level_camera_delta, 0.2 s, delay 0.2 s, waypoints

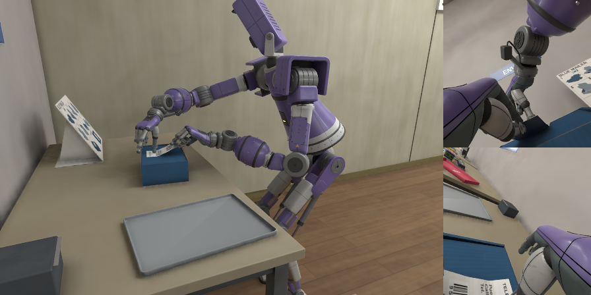R -286 322 1061, -10 96 -27, -33 -29 -90, 59, tips 15 -3 124, 15 97 125, 6 44 74, -10 40 66. L -193 319 1124, -85 48 -21, 43 87 22, 0, tips 15 -40 124, 16 -53 126, 6 -45 64, -10 -42 57. Base. Camera 1230, 0 29 96, 100 1 0

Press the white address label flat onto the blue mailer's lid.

R500504501499500500501t499500500i501499500m500500500r500500500 L501497500500500500503t500507500i499492500m500500502r500500501 B500500500
